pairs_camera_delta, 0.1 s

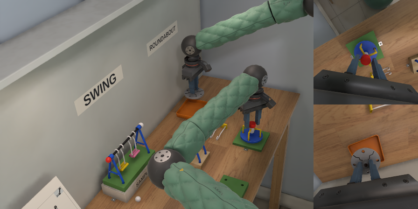R 164 -68 1614, 10 83 56, -57 51 -65, 20. L 373 72 1431, 10 83 56, -93 27 -24, 37. Base. Camera 980, -10 -82 -56

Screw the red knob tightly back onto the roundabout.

R: position x=+0 y=+0 z=+0 grip=-8 | L: position x=+0 y=+0 z=+0 rotation rx=-2.8 ry=-22.2 rz=-15.0 | base forward=+0 left=+0 turn_left=+0.0
